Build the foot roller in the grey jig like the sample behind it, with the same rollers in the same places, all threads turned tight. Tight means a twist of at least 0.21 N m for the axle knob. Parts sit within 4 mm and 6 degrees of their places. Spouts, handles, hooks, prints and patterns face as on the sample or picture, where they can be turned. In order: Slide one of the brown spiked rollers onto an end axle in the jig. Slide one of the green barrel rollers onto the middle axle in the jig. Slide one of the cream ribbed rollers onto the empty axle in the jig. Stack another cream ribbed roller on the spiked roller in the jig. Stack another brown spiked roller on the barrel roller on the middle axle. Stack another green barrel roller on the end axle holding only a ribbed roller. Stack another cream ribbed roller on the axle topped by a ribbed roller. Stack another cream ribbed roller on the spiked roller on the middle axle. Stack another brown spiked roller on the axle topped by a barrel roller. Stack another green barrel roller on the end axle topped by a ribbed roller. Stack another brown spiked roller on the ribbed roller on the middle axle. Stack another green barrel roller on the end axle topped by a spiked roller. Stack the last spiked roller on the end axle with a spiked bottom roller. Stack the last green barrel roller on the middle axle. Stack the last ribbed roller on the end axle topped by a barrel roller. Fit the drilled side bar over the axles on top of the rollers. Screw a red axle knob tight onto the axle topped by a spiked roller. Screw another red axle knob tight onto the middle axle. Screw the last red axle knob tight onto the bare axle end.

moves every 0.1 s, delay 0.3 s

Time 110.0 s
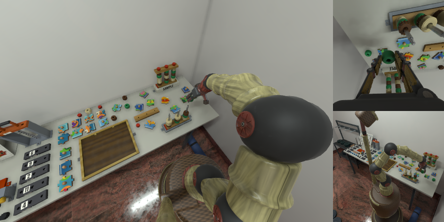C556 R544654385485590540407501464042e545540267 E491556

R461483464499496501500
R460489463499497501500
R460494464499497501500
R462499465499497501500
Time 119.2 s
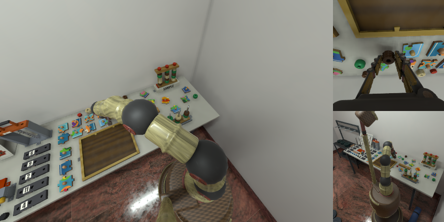C557 R392687366480590538412500453042e483569292 E491556

R553478496
R554478496
R554479496
R554478496
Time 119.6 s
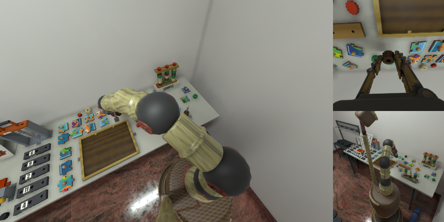C556 R410673365479590538412499453041e497556287 E491556

R554478496
R554478496
R554479496499501499500
R554479496
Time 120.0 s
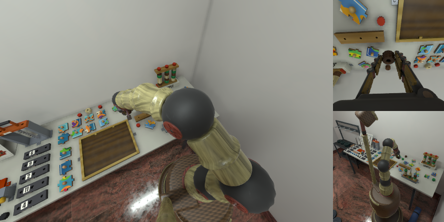C556 R431665364479590538412499453041e513547280 E491556

R554478496
R554478496
R554479496
R555480496
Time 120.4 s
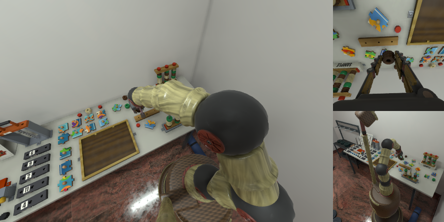C556 R453657363479590538412499453041e528540271 E491556

R555482496
R556484496
R557487496
R558490496
